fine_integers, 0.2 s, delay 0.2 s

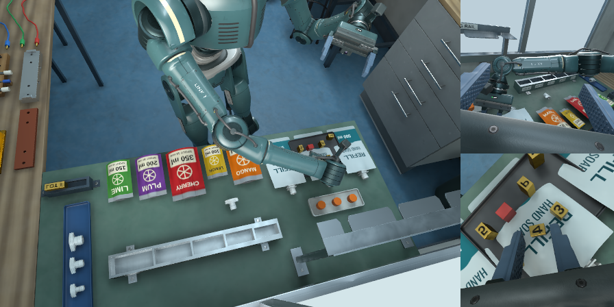R 523 54 45, -27 54 -80, 89 45 1, 32. L 389 138 341, 42 -90 -7, -90 -43 2, 110. Base. Camera 572 -488 879, -28 33 -90, 65 76 8
52303,5423,4521,-13358,-21811,-4542,3187,38888,13792,34150,15931,-9890,14670,11000,0,0,0

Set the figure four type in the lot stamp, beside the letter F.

52064,6101,3527,-13359,-21818,-4557,3187,38904,13798,34153,15931,-9893,14670,11000,-1,11,-4
